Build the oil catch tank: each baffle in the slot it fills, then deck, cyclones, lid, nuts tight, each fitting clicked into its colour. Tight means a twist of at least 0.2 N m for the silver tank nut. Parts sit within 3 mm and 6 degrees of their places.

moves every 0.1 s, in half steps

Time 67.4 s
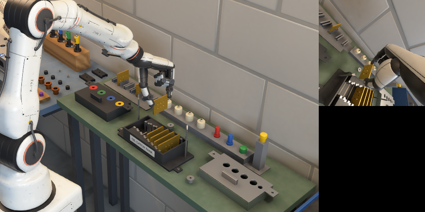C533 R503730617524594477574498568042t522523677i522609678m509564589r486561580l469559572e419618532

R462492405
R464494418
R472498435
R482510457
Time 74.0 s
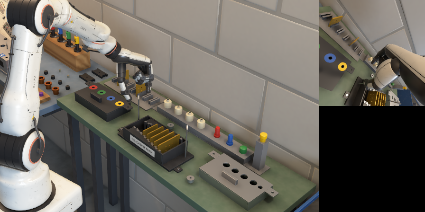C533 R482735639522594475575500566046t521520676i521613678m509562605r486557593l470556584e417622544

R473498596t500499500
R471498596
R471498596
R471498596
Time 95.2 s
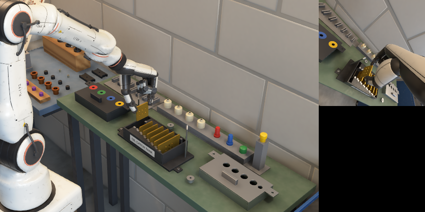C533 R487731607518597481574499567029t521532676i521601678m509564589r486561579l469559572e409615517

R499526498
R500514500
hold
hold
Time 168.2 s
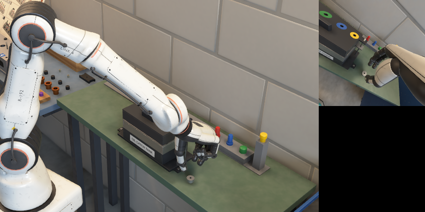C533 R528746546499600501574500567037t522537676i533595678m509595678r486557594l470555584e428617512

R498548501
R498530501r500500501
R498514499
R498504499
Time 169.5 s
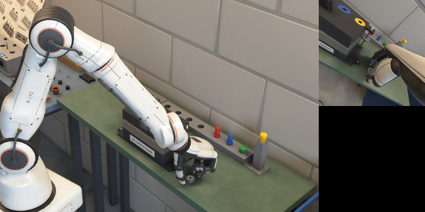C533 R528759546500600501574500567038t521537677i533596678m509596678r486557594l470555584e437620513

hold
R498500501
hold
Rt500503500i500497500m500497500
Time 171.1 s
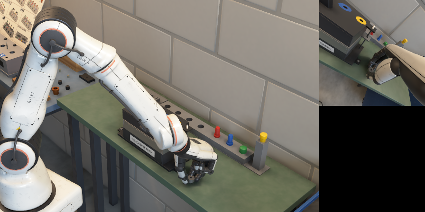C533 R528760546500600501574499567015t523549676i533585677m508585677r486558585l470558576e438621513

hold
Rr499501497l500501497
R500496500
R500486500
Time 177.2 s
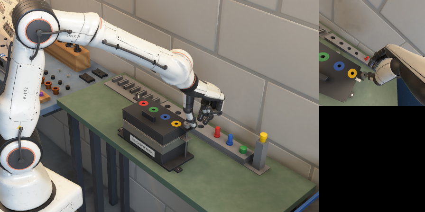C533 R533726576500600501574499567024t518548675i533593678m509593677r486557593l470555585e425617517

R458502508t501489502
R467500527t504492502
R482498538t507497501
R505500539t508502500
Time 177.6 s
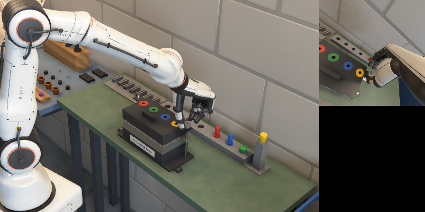C533 R526726580500600500574500567041t517531678i533593678m509593677r486557593l470555585e421616517

R524500532t506507499
R538498514t503510499
R542498492t499511498
R534498471t495509498
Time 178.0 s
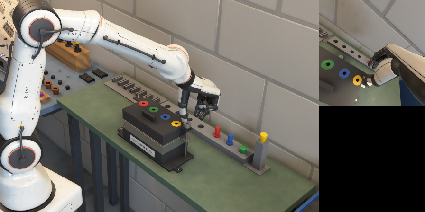C533 R532727584499600500574501567031t531540677i533593678m509593677r486557593l470555585e427618519

R517498457t490503499
R491500455t490497501
R471502466t493492502
R460502488t497490503
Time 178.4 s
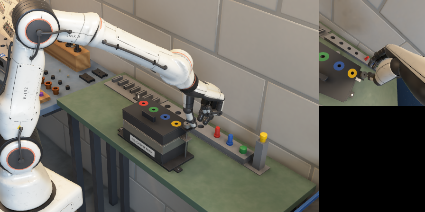C533 R533726576500600501574499567024t518548675i533593678m509593677r486557593l470555585e425617517

R458502508t501490502
R467502527t504492502
R482500538t507497501
R505500539t508502500
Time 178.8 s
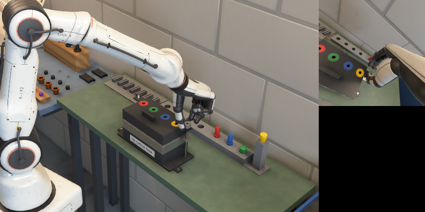C533 R527727579500600500574500567039t515533678i533593678m509593677r486557593l470555585e421616517

R526498531t507507499
R538498514t503510498
R542498494t499511498
R532498470t494509498
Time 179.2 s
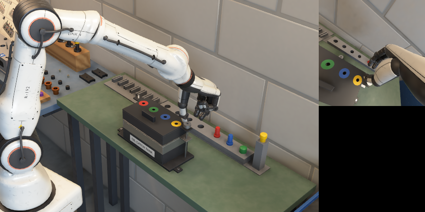C533 R532727584499600500574501567031t530541676i533593678m509593677r486557593l470555585e427618519

R518498455t491503500
R492500456t491497501
R470502468t493492502
R460502488t497490502
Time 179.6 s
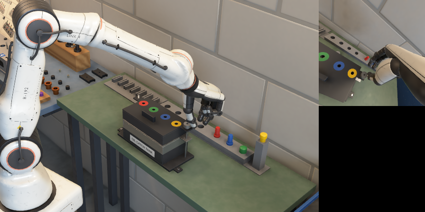C533 R533726576500600501574499567024t518548675i533593678m509593677r486557593l470555585e425617517

R457502504t501489502
R464500502t504492502
R475498494t507496501
R488498492t504500500
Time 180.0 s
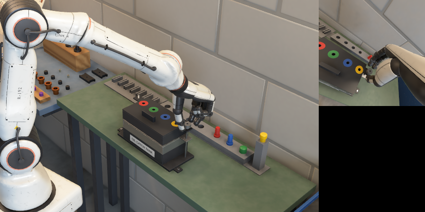C533 R526726576500600501574499567035t519536677i533593678m509593677r486557593l470555585e419616515

Rt502503499
hold
hold
R502500501t500501500
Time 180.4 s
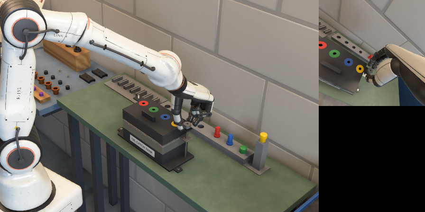C533 R525727575500600500574500567033t521539676i533593678m509593677r486557593l470555585e419616515

R503500503
R508500507
R509500511
R502500521
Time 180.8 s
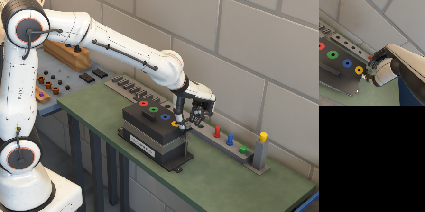C533 R527727577500600500574500567034t521538677i533593678m509593677r486557593l470555585e421616516

R496500534
R507500538t502505499
R524498532t502509499
R538498514t501512499
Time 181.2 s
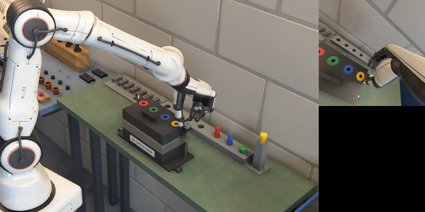C533 R528727583499600500574501567046t521525678i533593678m509593677r486557593l470555585e424617518

R545498497502500499500t501520498
R540498479t499527496
R529498465t493535495
R512496462t491538494
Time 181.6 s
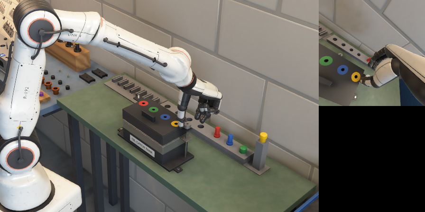C533 R532727581498600500574502567052t536520679i533593678m509593677r486557593l470555585e427618519

R496496465t487538493
R484496485t484537491
R477496508t486535490
R476496530t495526491
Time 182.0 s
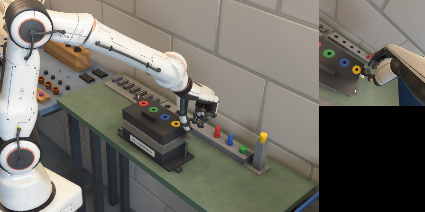C533 R529727575500600500574500567028t517544675i533593678m509593677r486557593l470555585e422616516

R485494543t503519494
R504494547t508517495
R522494544t518518497
R532494531t524521497
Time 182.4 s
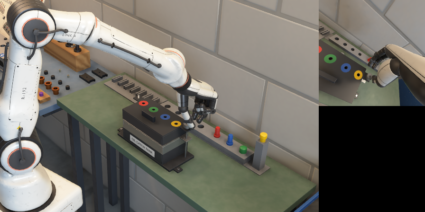C533 R530727582500600501574499568017t503555670i533593678m509593677r486557593l470555585e424617518

R532502505t522507500
R527498475t506485505
R512498460t501479506
R489498459t498481505
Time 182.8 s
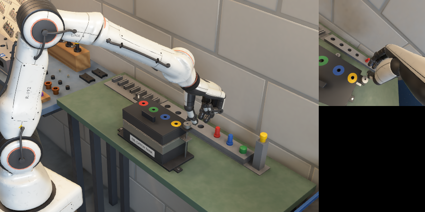C533 R535727580500600500574500568021t523550674i533593678m509593677r486557593l470555585e428618519

R471500470
R459500490t501490502
R456500506t502491502
R463498504t505494501
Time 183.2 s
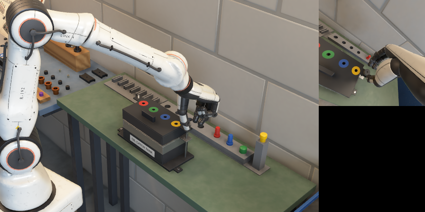C533 R529727576500600501574499567035t517537677i533593678m509593677r486557593l470555585e422616516

R475498494t506499501
R488498492t502502500
Rt499504500
hold
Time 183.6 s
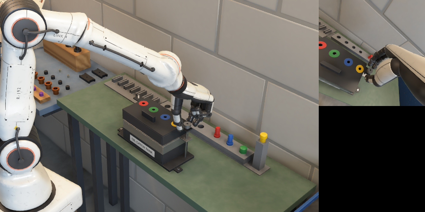C533 R525727575500600501574499567034t522538677i533593678m509593677r486557593l470555585e419616515

hold
hold
R499488498
R498474499
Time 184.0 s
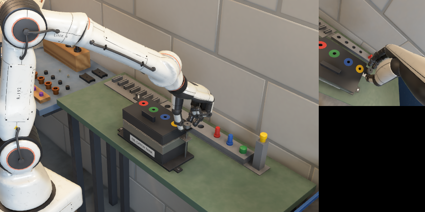C533 R525726575500600501574500567032t521540677i533593678m509593677r486557593l470555585e419616515

R498460501500498500500
R496458505500494500500t500497499i500503500m500503500
R495468515500484500500
R494486527500474500500t500498500
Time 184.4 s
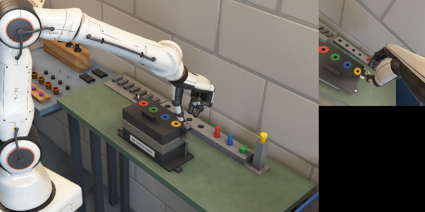C533 R525718577500600501570499572037t521538676i534595678m509595677r486557593l470555585e416615514

R489502543499460502500
R486510554501448502500
R485514564502440501500
R483516568502434501500
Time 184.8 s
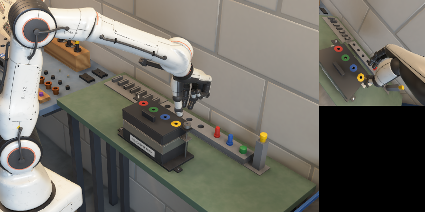C533 R522719588500600500539500592038t521537677i534596678m509596677r486557593l470555585e426617518

R483516570502434501500
R483516570502434501500
R481516569501434502500
R481518569503434503500
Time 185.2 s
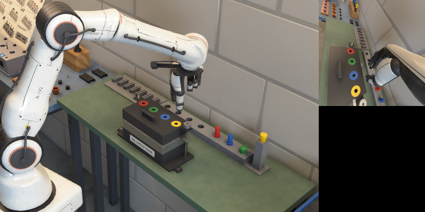C533 R518723604501600499489501599038t521537677i534596678m509596677r486557593l470555585e440624527

R484528566503438503500
R484540560501444502500
R485552548502456501500
R490560533502468501500
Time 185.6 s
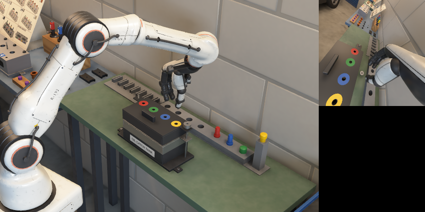C533 R515731617500600500449500586038t521537677i534596678m509596677r486557593l470555585e453634539

R494564521502480501500
R497568511500488500500
R496568505500494500500
R498564501
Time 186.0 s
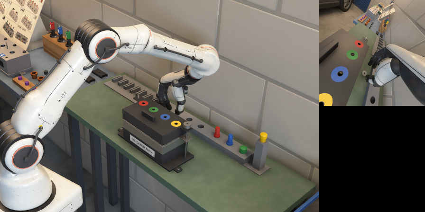C533 R514746620500600500439500580038t521537677i534596678m509596677r486557593l470555585e459642545

R499548498
R499528498
R499512498
R498504499
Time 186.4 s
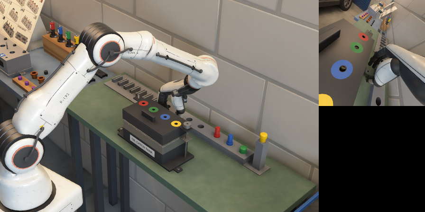C533 R514754620500600500440500580038t521537677i534596678m509596677r486557593l470555585e461644546

R498500499
hold
hold
R498508499
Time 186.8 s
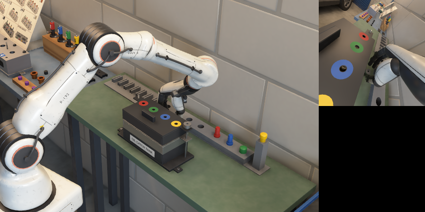C533 R514754620500600500440500580038t521537677i534596678m509596677r486557593l470555585e461644546

R498520499
R498526499
R498522499502500501500
R498512499
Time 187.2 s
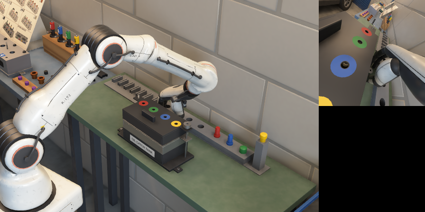C533 R514760621500600501440499580038t521537677i534596678m509596677r486557593l470555585e462646547

hold
hold
Rt500504500i500498501m500498501
Rt500510500i500493501m500493501
Rt500513500i500488500m500488500
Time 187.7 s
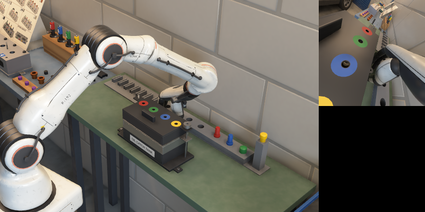C533 R514760621500600501440499580027t521544677i534591679m509591678r486557593l470555585e463647547

Rt500504500i500494500m500496500
Rt501507498i500495498m499496498r500501499l500500499
Rt501515495i499493497m499494497r500501496l500500496
Rt502523492i498489496m499489495r500500496l501500496
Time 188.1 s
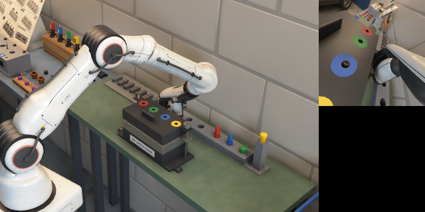C533 R514760621500600501440499580015t522550676i534585677m508587677r486558591l470556582e463647547

Ri498489497m500489496r500500496l501501496
Rt502520493r500500496l501501496
Rr500501496
R498500499m500489495r500501496l500501497
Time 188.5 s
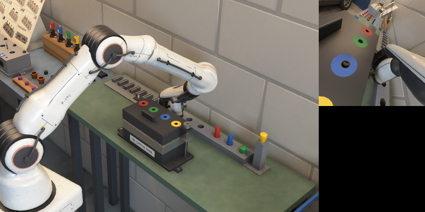C533 R514760621500600501440499580014t522551675i534585678m509586678r486558586l470557578e463647547

Rt501520493r500501496l500501497
hold
R501498498r499501497l500501497
hold
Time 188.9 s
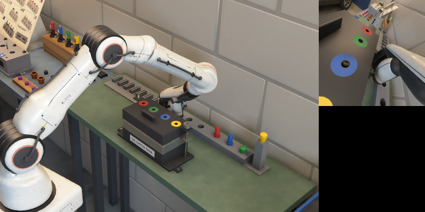C533 R514760621500600501440499580014t522550676i534585678m509586677r486559582l469558574e463647547

R499496498r499502498l500501498
R498488499
R498476499
R498460499r500501499l500501499
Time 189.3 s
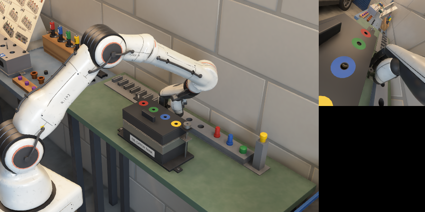C533 R514757621500600501440499580014t522550676i534585678m509586677r485560580l469559573e462646546

R499446498
R498440499
R496438499500504500500
R492440500500508500500
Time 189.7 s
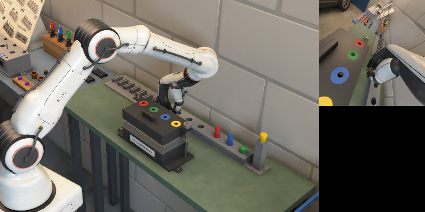C533 R513744621500600501441499581014t522550676i534585678m509586677r486561580l468560572e458641544

R490440499500512500500
R484442499499518502500
R475442499499526502500
R465444500500538500500
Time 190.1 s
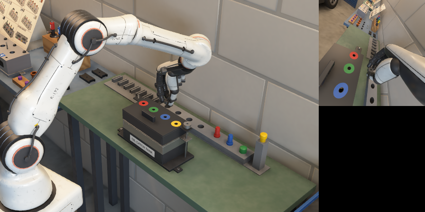C533 R510733621500600501453499588014t522551676i534585678m509586677r486561580l468560572e450633539

R454446499502550501500
R448454499502556499500
R448464499502558499500
R446470500502558499500
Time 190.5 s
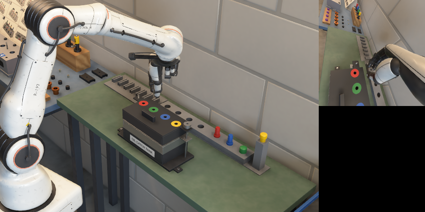C533 R499723621500600502498498600014t522551676i534585678m509586677r486561580l468560572e432621529

R448472499502556499500
R454474499502550499500
R461476499501544498500
R465480500500538500500
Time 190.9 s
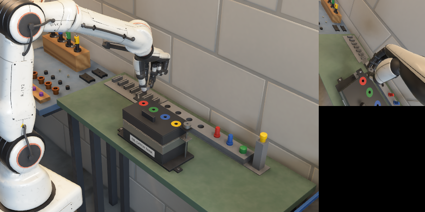C533 R490718621501600503531497595014t522551676i534585678m509586677r486561580l468560572e416616519

R466482500500534500500
R471486500501532498500
R479502500501522498500
R487518500500512500500
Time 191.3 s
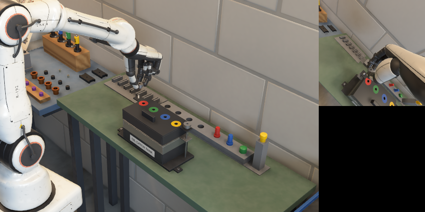C533 R484717621502600504553496585014t522551676i534585678m509586677r486561580l468560572e409615514

R496526501
R498522499
R499512498
R501504498
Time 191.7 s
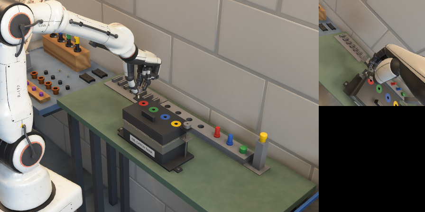C533 R483721621502600504554496584014t522551676i534585678m509586677r486561580l468560572e410615515

hold
hold
hold
R499504496t500519493m499489495
R497510495500502500500
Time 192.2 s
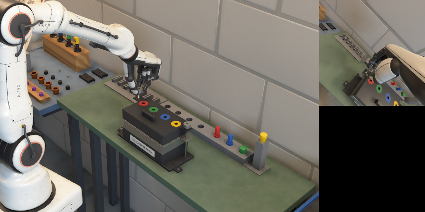C533 R484722621502600504554496584014t521550676i534585678m509586677r486561580l468560572e410615515

R497514495
R497516497
R499514498
R499512498
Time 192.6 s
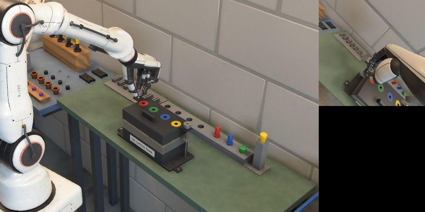C533 R483724621502600504554496584014t521550675i534584677m508586677r486561580l468560572e410615516

R499514498
hold
hold
hold
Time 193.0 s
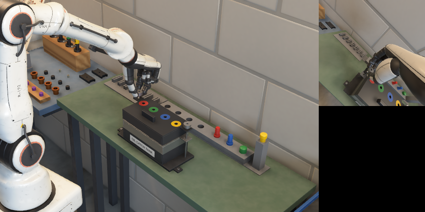C533 R483725621502600504554495584014t520550675i534584677m508586677r486561580l468560572e411615516

R499504498
R499498498
R498494499
R498490499
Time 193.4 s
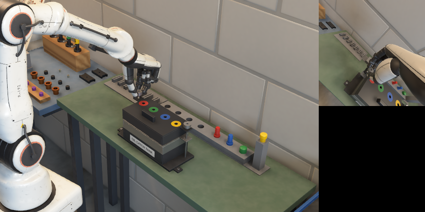C533 R483724621502600504554496584014t520550675i534584677m508586677r486561580l468560572e410615516

R501490498
hold
hold
hold
R498504499
